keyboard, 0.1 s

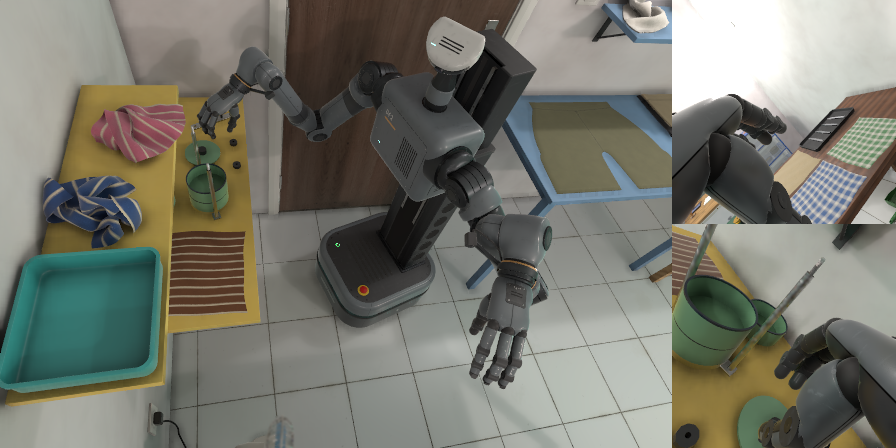R -221 897 917, -14 98 -11, -76 -18 -62, 44, tips 16 17 124, 26 77 124, 6 77 125, -15 77 121. L 348 682 223, -16 86 -48, 27 50 82, 96, tips 17 13 122, 29 -106 123, 6 -107 125, -18 -107 121. Base. Camera 1026, 11 82 56, 99 -14 0

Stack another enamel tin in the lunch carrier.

R> a17 f4 w2 q4
